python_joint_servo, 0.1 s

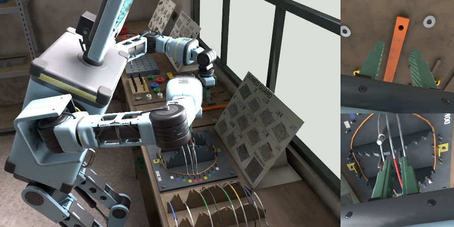R joints 127 13 -97 105 98 -83 -17, 417 5 140, 0 0 -100, -95 -31 0, 13. L joints 112 67 -92 97 88 -84 48, 497 418 72, 0 0 -100, -30 95 0, 40. Torso joints 404. Base. Camera 464 -1029 868, -8 85 -52, 100 8 -4
right.servo_j([2.223, 0.235, -1.700, 1.838, 1.716, -1.441, -0.304])
right.gripper.move(0.013)
left.servo_j([1.957, 1.175, -1.601, 1.701, 1.529, -1.470, 0.835])
left.gripper.move(0.040)
torso.move(0.404)
base.move(0.000, 0.000, 0.000)

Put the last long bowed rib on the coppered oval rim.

right.servo_j([2.222, 0.350, -1.695, 1.823, 1.717, -1.472, -0.430])
